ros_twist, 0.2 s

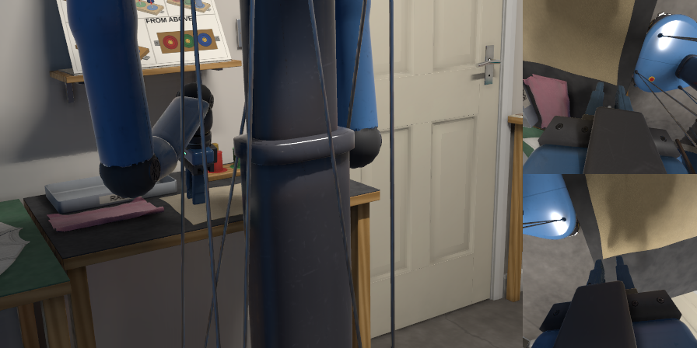R 356 -249 66, 17 -1 -99, 99 -3 17, 24. L 363 -29 65, 17 0 -99, -99 3 -17, 24. Base. Camera -940 496 474, 85 -45 -25, -48 -88 -5

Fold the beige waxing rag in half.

right_twist: {linear: {x: 0.006, y: 0.002, z: -0.091}, angular: {x: 0.01, y: 0.34, z: 0.00}}
right_gripper: {position: 0.034}
left_twist: {linear: {x: 0.009, y: 0.006, z: -0.091}, angular: {x: 0.00, y: 0.35, z: 0.00}}
left_gripper: {position: 0.034}
cmd_vel: {linear: {x: 0.000, y: 0.000}, angular: {z: 0.00}}
